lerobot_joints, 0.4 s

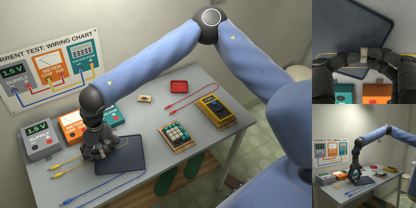R joints 116 -17 -105 91 -66 24 105, 559 381 15, 0 1 -100, -7 100 1, 14, tips 0 -19 159, 15 17 160, -15 17 160. Torso joints 462. Camera -62 420 954, 62 -28 -74, -40 -92 1
{"j1.pos": 115.8, "j2.pos": -16.9, "j3.pos": -105.4, "j4.pos": 90.8, "j5.pos": -66.0, "j6.pos": 23.7, "j7.pos": 105.5, "grip.pos": 9, "thumb_x.pos": 0.0, "thumb_y.pos": -19.0, "thumb_z.pos": 158.6, "index_x.pos": 15.2, "index_y.pos": 17.4, "index_z.pos": 160.2, "middle_x.pos": -15.2, "middle_y.pos": 17.1, "middle_z.pos": 160.1, "t1.pos": 462.3}

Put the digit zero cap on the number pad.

{"j1.pos": 115.8, "j2.pos": -16.9, "j3.pos": -105.4, "j4.pos": 90.8, "j5.pos": -66.0, "j6.pos": 23.7, "j7.pos": 105.5, "grip.pos": 2, "thumb_x.pos": 0.0, "thumb_y.pos": -14.0, "thumb_z.pos": 158.6, "index_x.pos": 15.2, "index_y.pos": 12.4, "index_z.pos": 160.2, "middle_x.pos": -15.2, "middle_y.pos": 12.1, "middle_z.pos": 160.1, "t1.pos": 462.2}
